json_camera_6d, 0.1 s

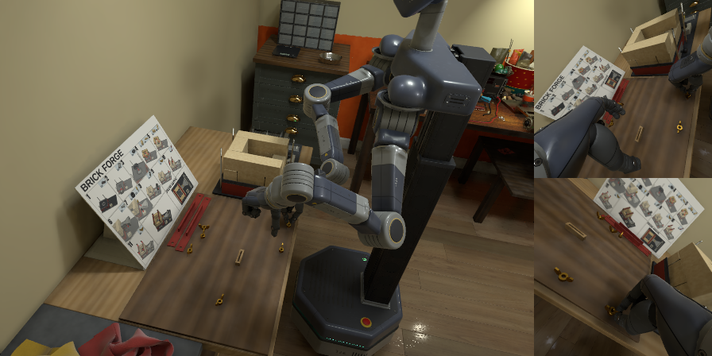R 72 138 1171, -8 80 59, -98 -18 12, 0, tips 15 37 124, 17 51 126, 6 44 70, -10 40 62, -21 39 56. L -11 113 926, -8 80 60, 61 51 -60, 80, tips 15 1 124, 24 -94 126, 7 -94 126, -10 -41 66, -21 -39 60. Base. Camera 832, 8 -80 -59
{"right": {"position": [0.072, 0.138, 1.171], "rotation": [-0.198, 0.569, -0.798, -0.977, -0.177, 0.116], "gripper": 0.000, "thumb": [0.015, 0.037, 0.124], "index": [0.017, 0.051, 0.126], "middle": [0.006, 0.044, 0.070], "ring": [-0.010, 0.040, 0.062], "little": [-0.021, 0.039, 0.056]}, "left": {"position": [-0.011, 0.113, 0.926], "rotation": [0.785, -0.320, 0.531, 0.615, 0.511, -0.601], "gripper": 0.080, "thumb": [0.015, 0.001, 0.124], "index": [0.024, -0.094, 0.126], "middle": [0.007, -0.094, 0.126], "ring": [-0.010, -0.041, 0.066], "little": [-0.021, -0.039, 0.060]}, "base": [0.000, 0.000, 0.000]}

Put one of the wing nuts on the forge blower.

{"right": {"position": [0.075, 0.104, 1.147], "rotation": [-0.197, 0.568, -0.799, -0.977, -0.177, 0.115], "gripper": 0.000, "thumb": [0.016, 0.043, 0.123], "index": [0.018, 0.045, 0.124], "middle": [0.006, 0.044, 0.068], "ring": [-0.010, 0.040, 0.060], "little": [-0.021, 0.039, 0.055]}, "left": {"position": [-0.011, 0.113, 0.926], "rotation": [0.785, -0.320, 0.531, 0.615, 0.510, -0.601], "gripper": 0.080, "thumb": [0.015, 0.000, 0.124], "index": [0.024, -0.094, 0.126], "middle": [0.007, -0.094, 0.126], "ring": [-0.010, -0.041, 0.066], "little": [-0.021, -0.039, 0.059]}, "base": [0.000, 0.000, 0.000]}
